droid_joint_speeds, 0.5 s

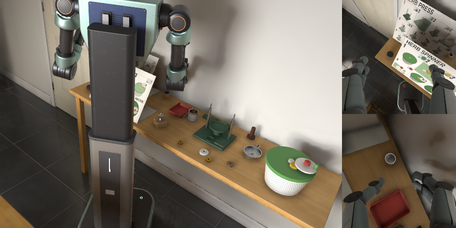R joints 4 3 84 9 -63 48, 537 -233 910, 43 9 -90, 60 -77 20, 60, tips 0 -39 146, 12 38 147, -12 38 147. L joints -3 10 139 7 -106 100, 441 260 1162, 50 2 -87, 5 -100 0, 126, tips 0 75 145, 12 -74 147, -12 -74 147. Torso joints 930. Base. Camera -1225 -314 1862, 83 4 -55, 11 -99 10

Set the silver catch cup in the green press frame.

[0.31, -0.11, -0.71, 0.14, 0.47, 0.40, 0.52, 0.000, 0.000, 0.000, 0.000, 0.000, 0.000, 0.000, 0.000, 0.000, 0.00, 0.00, 0.01, 0.00, 0.00, 0.00, 0.00, 0.000, 0.000, 0.000, 0.000, 0.000, 0.000, 0.000, 0.000, 0.000, 0.000, 0.000, 0.000, 0.000]
